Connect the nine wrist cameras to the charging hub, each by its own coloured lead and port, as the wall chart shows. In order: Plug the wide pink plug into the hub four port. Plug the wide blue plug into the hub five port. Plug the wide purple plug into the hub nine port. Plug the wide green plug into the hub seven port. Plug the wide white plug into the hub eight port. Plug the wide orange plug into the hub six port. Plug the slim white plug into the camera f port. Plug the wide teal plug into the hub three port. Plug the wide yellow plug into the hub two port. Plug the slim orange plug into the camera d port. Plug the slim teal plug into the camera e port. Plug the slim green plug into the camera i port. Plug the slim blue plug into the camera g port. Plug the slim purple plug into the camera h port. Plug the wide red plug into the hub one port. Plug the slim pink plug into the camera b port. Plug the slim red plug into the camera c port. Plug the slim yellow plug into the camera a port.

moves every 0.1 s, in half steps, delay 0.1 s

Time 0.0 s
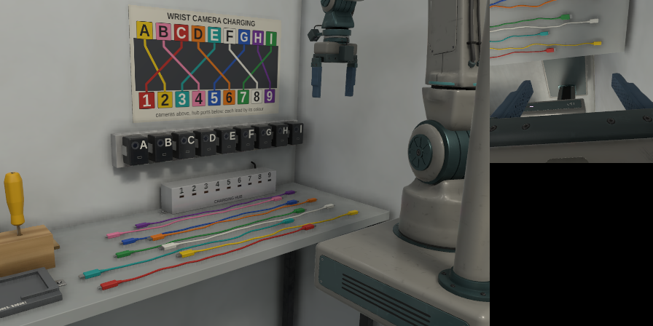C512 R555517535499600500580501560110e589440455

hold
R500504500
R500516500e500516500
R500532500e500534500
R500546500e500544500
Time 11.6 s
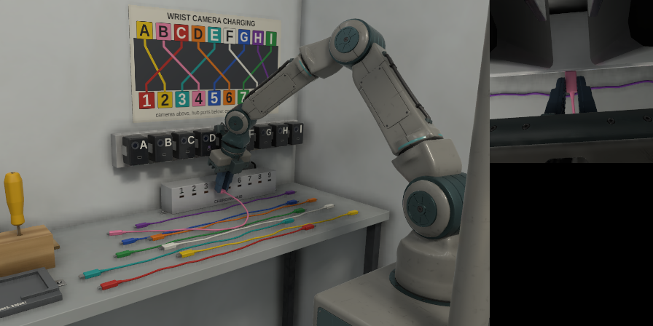C512 R483588560475592531579501561015e560487500

R502500499
hold
hold
R502500499500500500510
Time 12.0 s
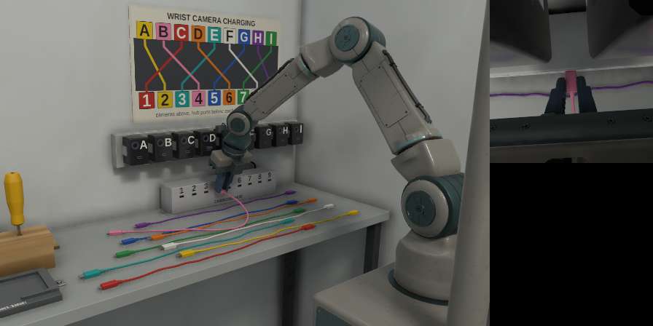C512 R483588560474591532579501561015e560486499

R502500499500500500507
hold
hold
R501494498500502500500
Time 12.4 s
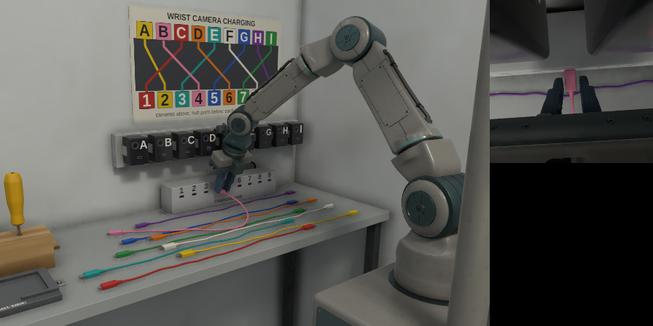C512 R483588560474591532579501561022e560486499

R506482493500510500500
R518474487500518500503
R536470483500528500500
R551474483500534500500
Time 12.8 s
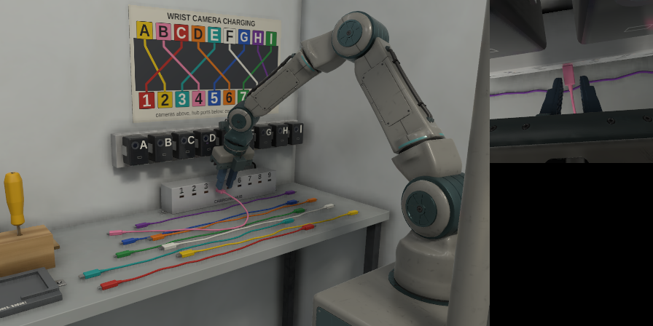C512 R487583558478591535586501551025e561482493

R563480485500536500500
R566488488500536500500
R566490494500538500500
R561490499500538500500
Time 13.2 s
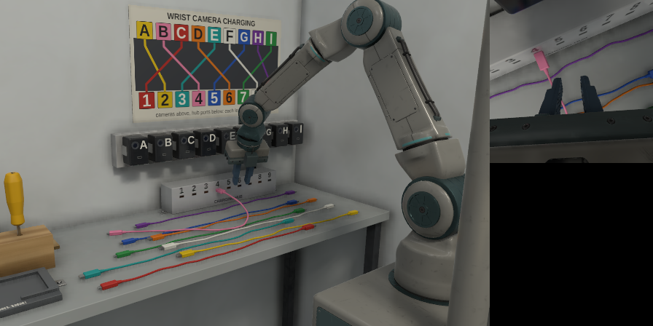C512 R500580555488591540596501527025e564477484

R555492503501538498500
R551494510501538498500
R545496517500536500500
R543498523500536500500
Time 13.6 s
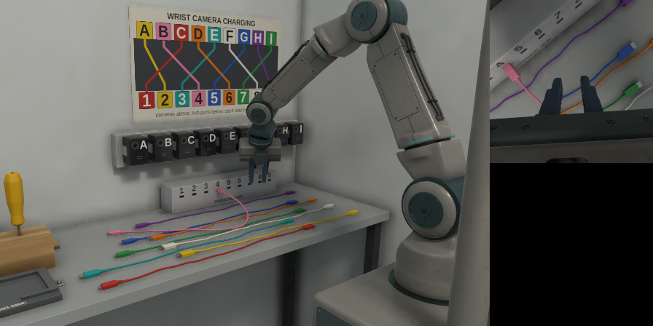C512 R511579557499591541600501500025e564475481

R540500526501538498500
R536502527501538498500e494508515
R536502527500538500500
R540504526500538500500
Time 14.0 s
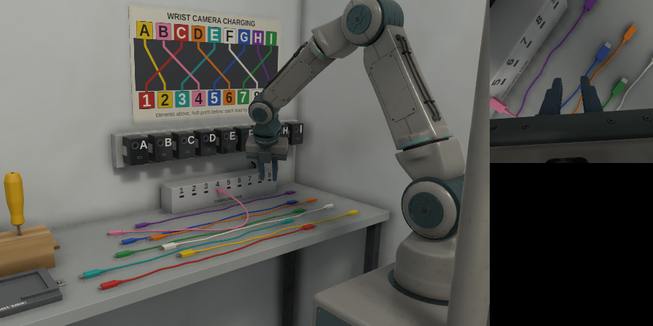C512 R519579563511591540596500472025e563477484

R539508524500536500500
R540514522501536498500
R543516523502536499500
R542518520502536501500
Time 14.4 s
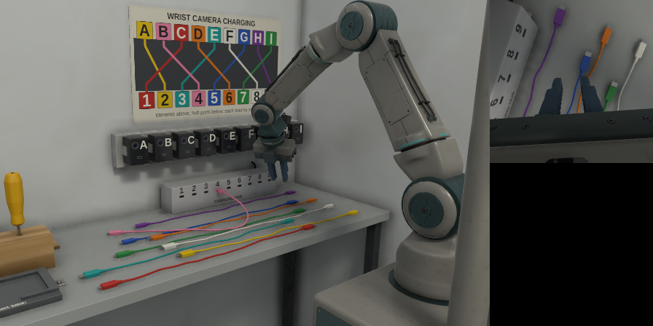C512 R528581568522591536585500448025e560479487

R543520518500538500500
R537524517500536500500
R523530513500532500500
R512530508500526500500
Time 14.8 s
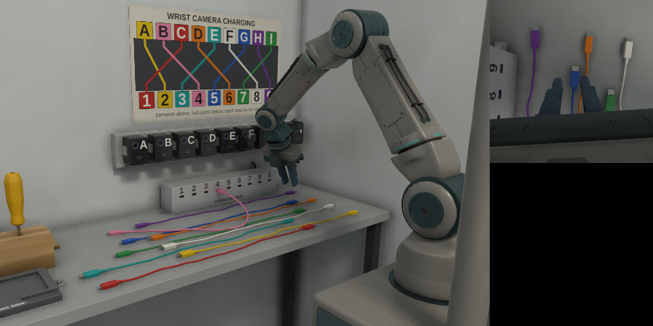C512 R535587571530591529569500428025e557483492

R503524505500518500500
R500516500501510498500
R500506500
R500500500500500500500
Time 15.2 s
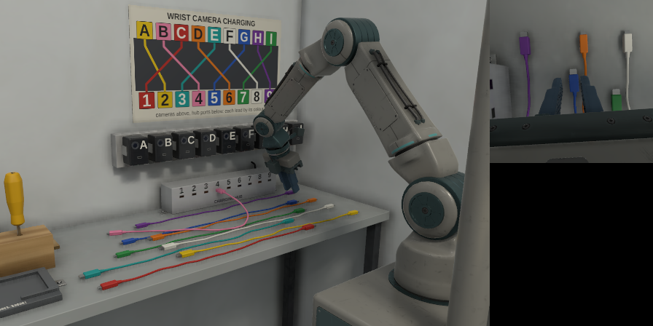C512 R536590571534590526562500422025e555486495

hold
hold
R499514496500500500496
R500528492
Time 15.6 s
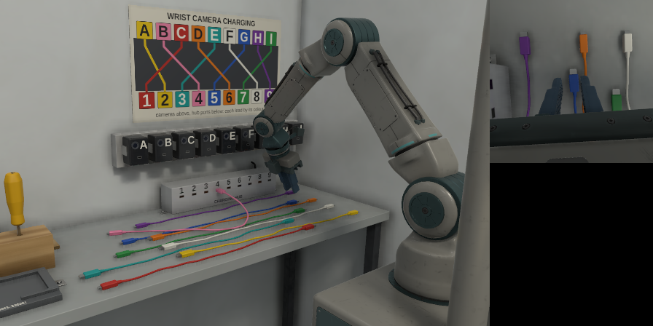C512 R536591571533591526562500422021e555486495

R500532494
R499526496
R501522498
R500518500
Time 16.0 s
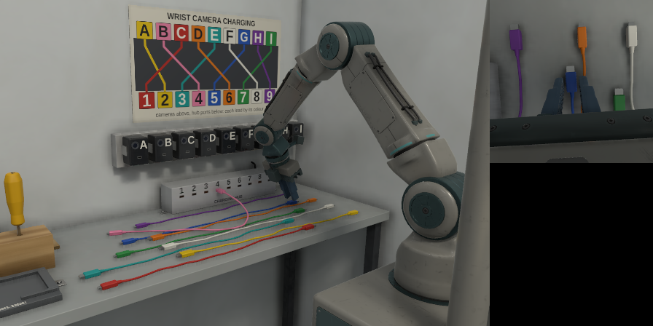C512 R536597570533591526562500422021e552488496

R500510500
hold
hold
R500500500499500502479
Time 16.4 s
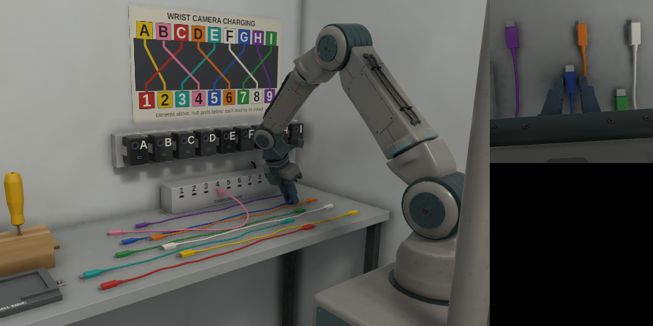C512 R536598570533591526562500422021e552488496

hold
hold
hold
R502498501501498498500
R512486508501494498500
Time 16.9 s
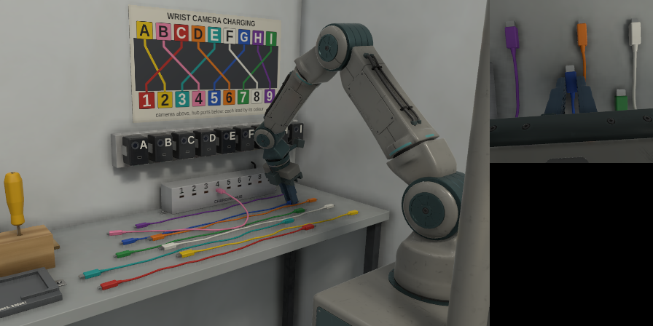C512 R536598570533591526562500422015e552488496

R524472511500488500500
R534458497499478502500
R536450475500468500500
R525452443500464500500
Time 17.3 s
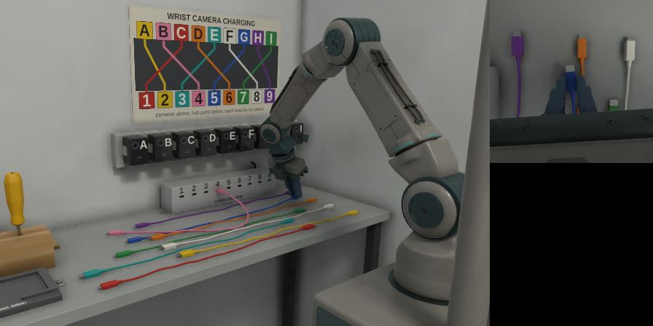C512 R541592570529591530572500430015e560481491

R513462416500462500500
R507466404500462500500
R503466403501462498500
R497470414501462498500
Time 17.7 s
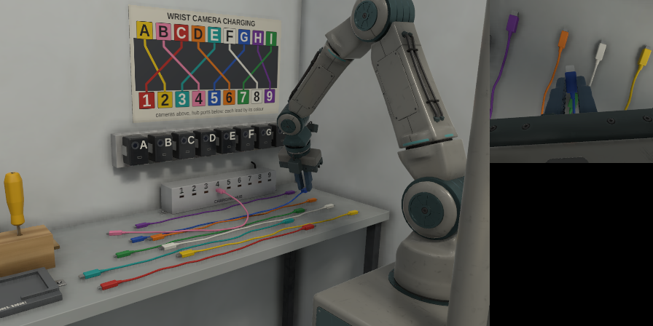C512 R544583553520590538588501453015e571470473

R489472428498462499500
R474476451498462499500
R460480472498462499500
R444484499500462500500
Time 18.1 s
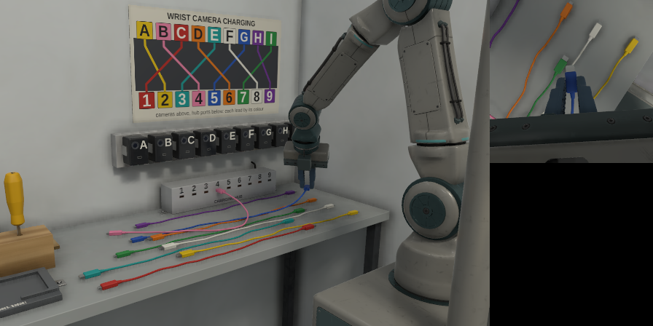C512 R540577540509590542598500479015e579467463

R432486518500462500500
R421490538500462500500
R412496548500462500500
R411504550500462500500
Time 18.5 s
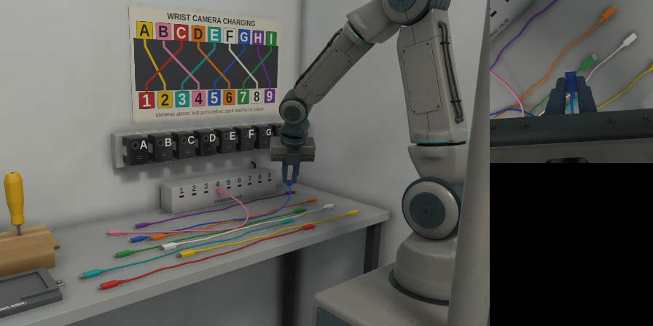C512 R525575544497590543600500507015e574469469

R414512546500462500500e470524560
R420524542501462502500e473526565
R425534537501462502500
R429540532500462500500
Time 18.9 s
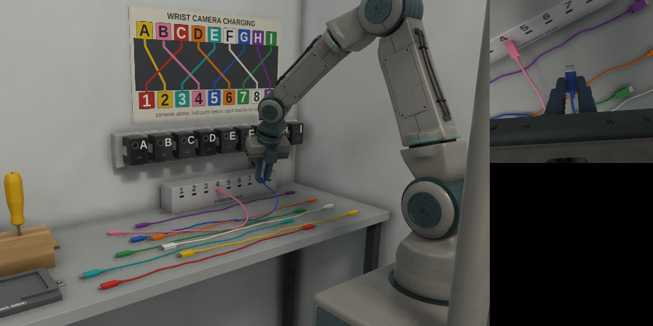C512 R507579554485590540594500534015e567474482

R436540528500464500500
R451532526501470502500
R469520522501476502500
R482510518500482500500
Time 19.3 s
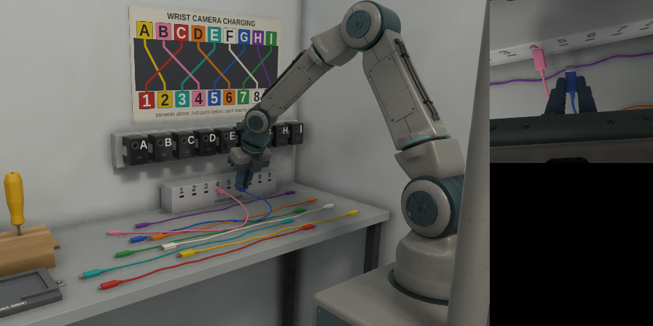C512 R495586560476590536583500555015e564480493

R488506513500486500500
hold
hold
hold
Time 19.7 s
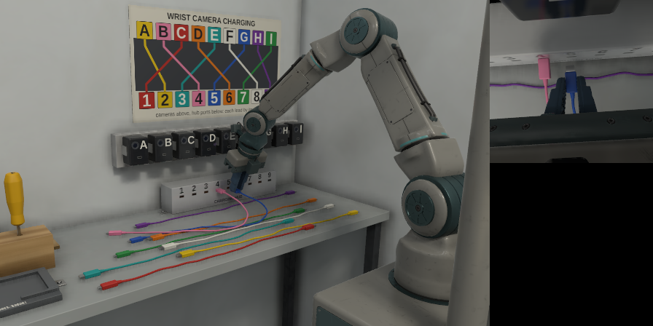C512 R493587562473590534578500562015e565482496

R500500500
R499500502
R498500508496502499500
R494500513494504498500
R491500516494502498500
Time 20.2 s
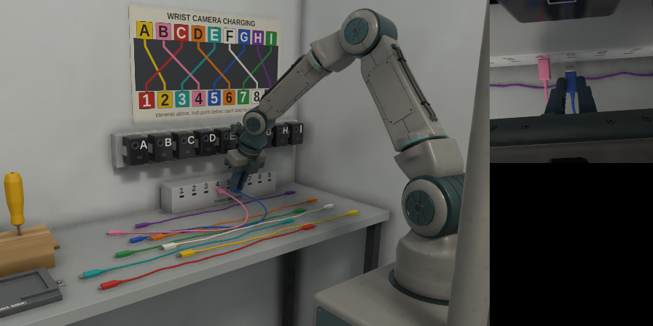C512 R493587563474591533579501561015e565483498

R489500516
R489500516
R487500515
R484500518
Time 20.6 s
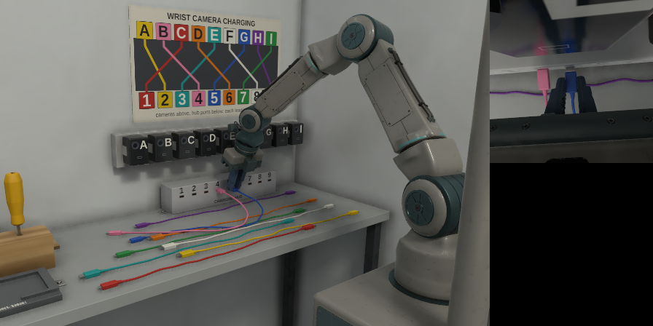C512 R491587565475592530579502561015e564485500

R481500522
R484500518503500503500
R490500514
R495500505
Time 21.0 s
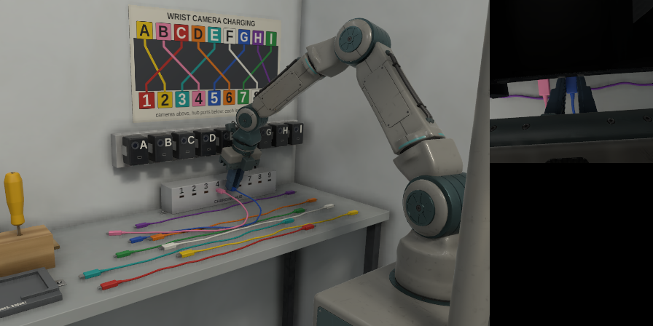C512 R490587567476592529580502561015e563487502

R501500498
R503500497
hold
hold
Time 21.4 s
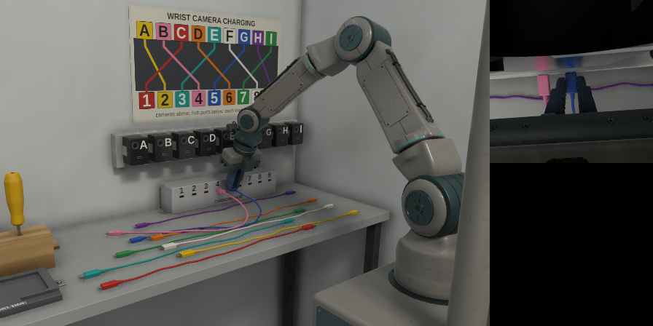C512 R490587567474591531579502561015e563485500

R501498496500500500510
R501498496500500500507
hold
hold
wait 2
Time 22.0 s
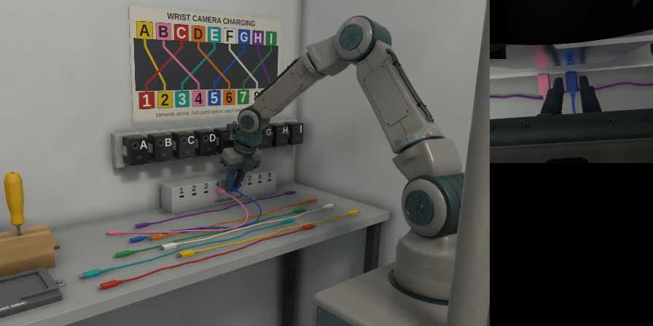C512 R490587566474591532579502561022e563485500

R502500501498502499500
R505490495498508499500
R513478491499514502503
R532470484499522504500
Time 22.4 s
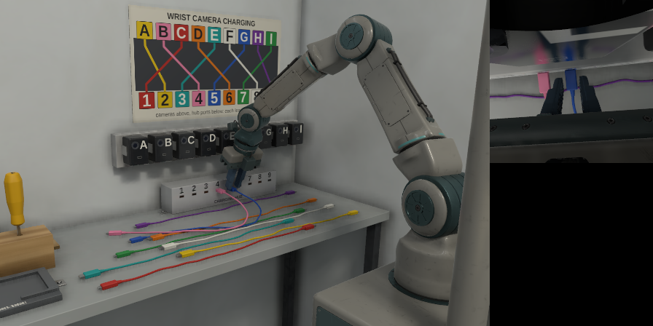C512 R492585565475591532583502556025e564484498

R552470484499530504500
R574478488499534504500
R584484491499536504500
R585490499499536504500
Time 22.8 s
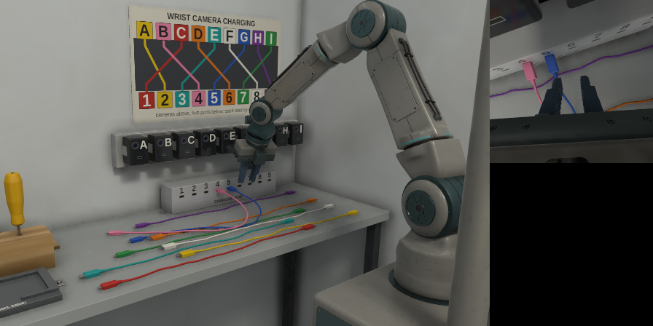C512 R506580562481591537593505536025e568477488

R579492506499536504500
R572494516499538504500
R566494523499538504500
R560498532501536504500
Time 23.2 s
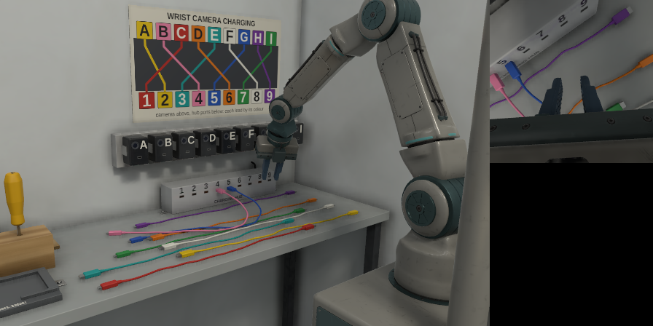C512 R521579566488591540599509509025e571474484

R556500539501536504500
R549502545501536504500
R543506554501536504500
R536512562501536504500e488522536
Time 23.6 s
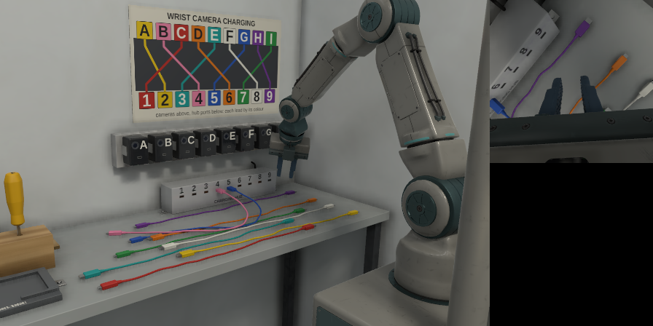C512 R532579575496590543598512483025e570475486

R530516569503536503500e482528543
R526518576503536503500
R518522576503536503500
R512528560503534503500
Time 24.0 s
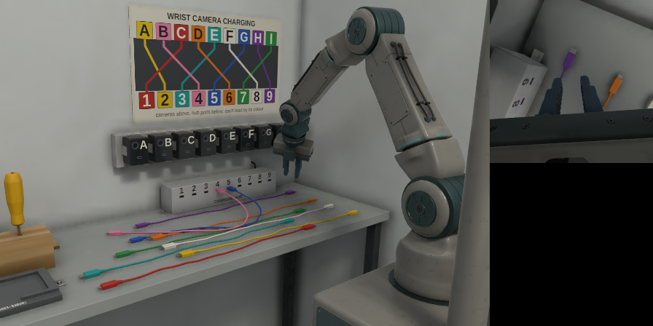C512 R537583590506590544590515458025e566482497

R506532537503528503500
R502526515503520503500
R501520504501514502500
hold
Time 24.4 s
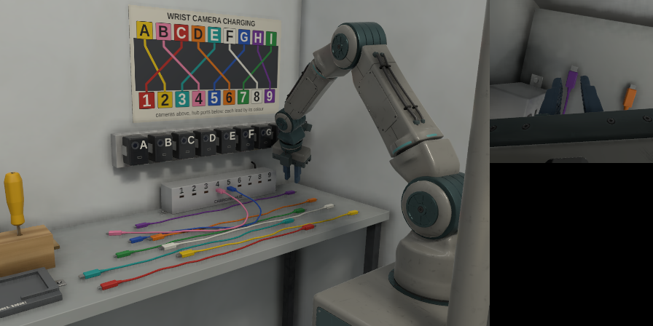C512 R538589595511589543581517444025e560487501

R500502500
hold
hold
R499504502500506500500
R498508501498514501500
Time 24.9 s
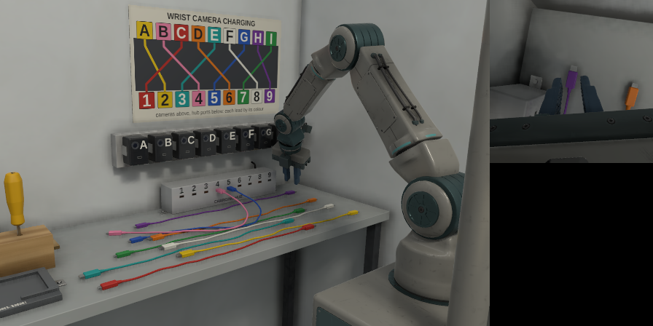C512 R538590595512589543580517443025e559488501

R495514503495522505500
R496516505494528507500
R496516505495528505500
R497516503495524505500
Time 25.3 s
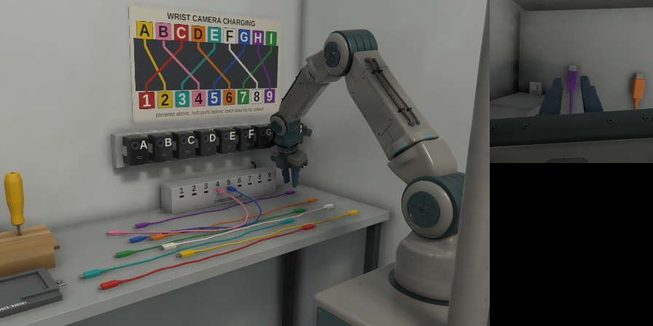C512 R537593596516592537568517428025e556492504

R498518501497516503500
R501520502499510502500
R499522502499504502500
R500520500
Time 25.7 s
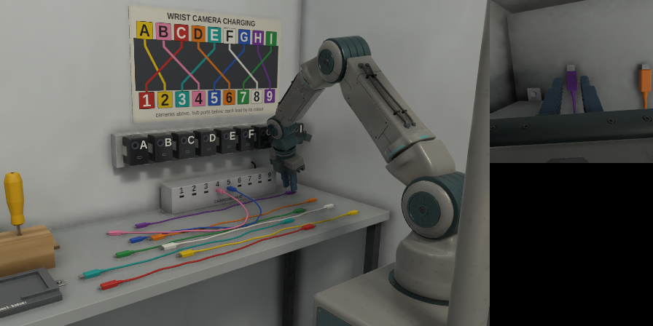C512 R537597596517592534561517423025e554495507

R500512500
hold
hold
R500498500500500500475
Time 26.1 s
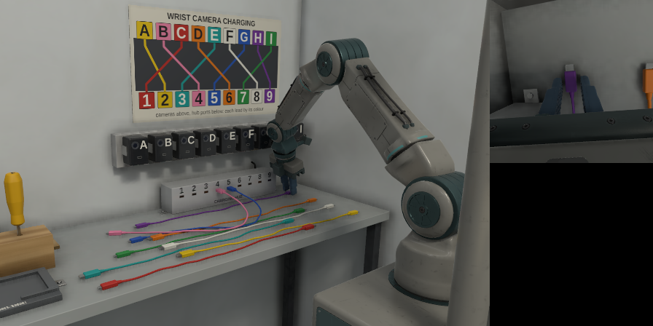C512 R537599596517593534561517423025e554495507

hold
R500500500
hold
R502498501500498500500
R508484502500494500500
R516468501500486500500
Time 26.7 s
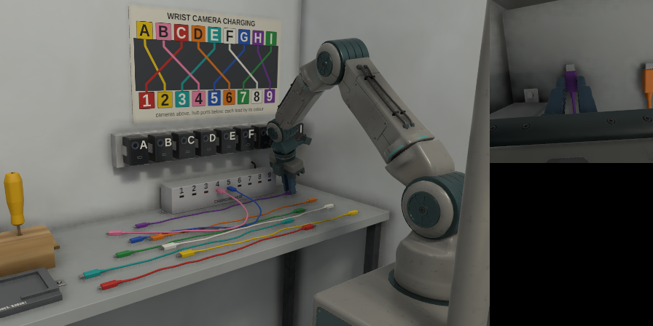C512 R537598596517593534562517423015e555495507

R523452486500476500500
R525446463500468500500
R522448444500466500500
R517458434500464500500
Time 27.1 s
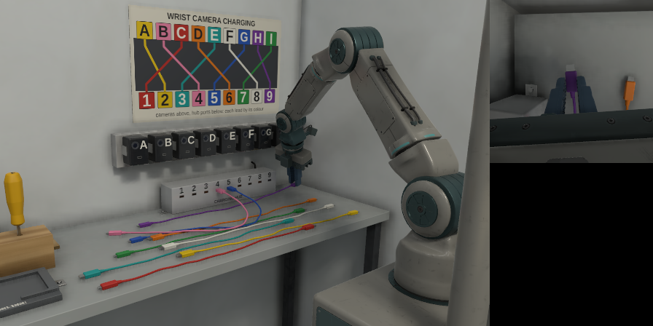C512 R542588592510592537575518436015e565484499

R507470440499462498500
R501478454499462498500
R492488471498464499500
R488494482500464500500
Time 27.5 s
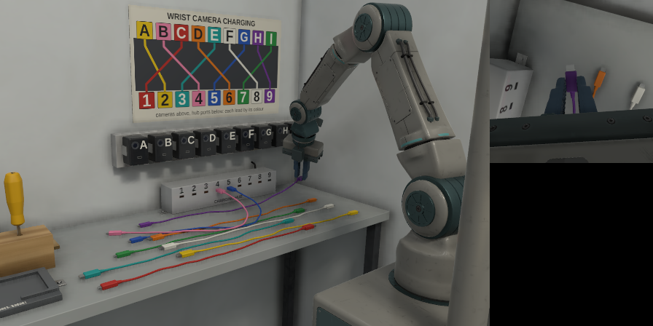C512 R543582581500592539589517459015e573477491

R486498490500462500500
R482500497500462500500
R480504503498464499500
R477508506498464499500
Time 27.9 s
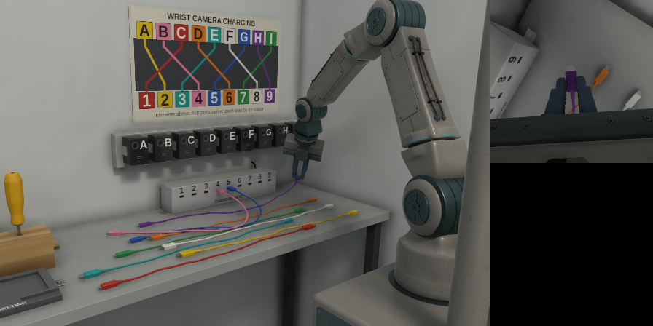C512 R540581579490592538597517484015e578477492

R477508508500462500500e531512530
R479508509500462500500
R479510509499462502500
R477510508499462502500
